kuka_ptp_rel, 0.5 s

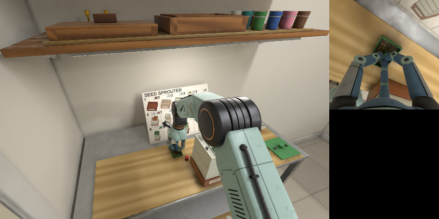R joints 4 40 76 4 55 82, 575 -25 36, -1 5 -100, 3 -100 -5, 1, tips 0 -11 146, 7 5 145, -6 5 145. Torso joints 235. Base. Head -16 34. Camera 60 186 662, 80 -23 -56, -28 -96 0

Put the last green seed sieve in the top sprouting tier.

PTP_REL {A1 0.06, A2 -3.55, A3 -1.99, A4 -0.24, A5 5.53, A6 0.41}
GRIP(0.0)
SET_index({index_x 0.7, index_y -0.2, index_z 1.0})
